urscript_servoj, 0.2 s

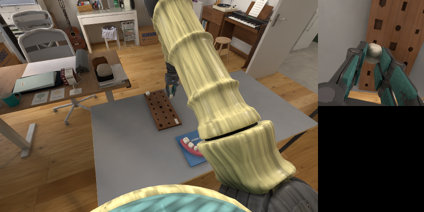R joints 120 6 -26 88 33 -38 -28, 774 -511 144, 1 0 -100, 32 95 0, 23. Torso joints 739. Base. Head -30 45. Camera 121 -41 810, 61 -35 -71, -50 -87 0
servoj([2.0883, 0.1103, -0.4577, 1.5357, 0.5843, -0.6624, -0.4849])
rq_move(202)
set_torso([0.739])
set_base([0.000, 0.000, 0.0000])
set_head([-0.5227, 0.7844])

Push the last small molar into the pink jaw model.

servoj([2.1461, 0.1437, -0.4566, 1.6632, 0.5808, -0.5893, -0.5242])
rq_move(255)
set_base([0.000, 0.000, 0.0001])
set_head([-0.5248, 0.7843])
